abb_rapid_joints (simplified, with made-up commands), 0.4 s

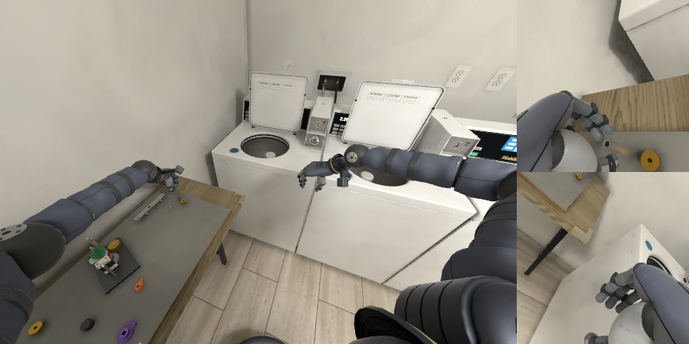R joints 102 80 -119 100 105 -36 -35, 519 -398 1013, 11 -7 -99, 73 68 3, 39, tips 15 19 125, 21 74 126, 4 74 125, -12 74 122, -28 76 110. L joints 79 15 -96 41 73 -40 26, 770 136 957, 3 -1 -100, -98 17 -3, 23, tips 15 -28 125, 24 -66 126, 7 -66 125, -9 -40 66, -21 -39 59. Torso joints 790. Base. Camera 130 -30 1511, 71 -27 -65, -35 -94 0
T_ROB_R: MoveAbsJ [101.9,79.9,-118.6,100.0,104.5,-35.6,-35.3], v10, fine, tool0;
T_ROB_R: g_MoveTo 39.4;
T_ROB_R: Set_thumb [14.5,19.5,124.6];
T_ROB_R: Set_index [21.4,73.8,125.9];
T_ROB_R: Set_middle [4.1,73.9,125.2];
T_ROB_R: Set_ring [-12.5,74.3,121.6];
T_ROB_R: Set_little [-27.7,76.3,109.6];
T_ROB_L: MoveAbsJ [78.8,14.6,-96.4,41.1,73.1,-39.6,26.5], v10, fine, tool0;
T_ROB_L: g_MoveTo 22.8;
T_ROB_L: Set_thumb [14.9,-28.1,124.6];
T_ROB_L: Set_index [23.7,-65.6,125.7];
T_ROB_L: Set_middle [6.7,-66.3,125.1];
T_ROB_L: Set_ring [-9.5,-40.3,65.8];
T_ROB_L: Set_little [-21.4,-38.6,59.3];
Set_torso [790.4];
Set_base [0.0,0.0,0.0];

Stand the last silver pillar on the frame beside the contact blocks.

T_ROB_R: g_MoveTo 39.5;
T_ROB_R: Set_thumb [14.7,19.5,124.9];
T_ROB_R: Set_index [21.4,74.5,125.9];
T_ROB_R: Set_middle [4.2,74.0,125.1];
T_ROB_R: Set_ring [-12.4,74.1,121.6];
T_ROB_R: Set_little [-27.7,76.5,109.5];
T_ROB_L: MoveAbsJ [78.0,14.1,-96.3,40.0,72.9,-38.8,26.2], v20, fine, tool0;
T_ROB_L: Set_thumb [15.1,-28.1,124.6];
T_ROB_L: Set_index [23.6,-65.7,125.7];
T_ROB_L: Set_middle [6.7,-66.3,125.0];
T_ROB_L: Set_ring [-9.5,-40.5,65.3];
T_ROB_L: Set_little [-21.2,-38.6,59.5];
